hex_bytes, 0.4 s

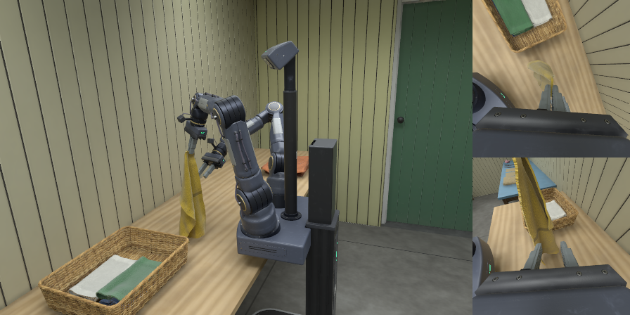R -189 521 1547, -55 53 -64, -76 -1 65, 37. L -218 372 1436, -31 95 6, -55 -23 80, 3. Base. Camera 1612, -1 28 96, 100 5 0

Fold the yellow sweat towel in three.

800800800800800800A9F800800800800800800F85800800800
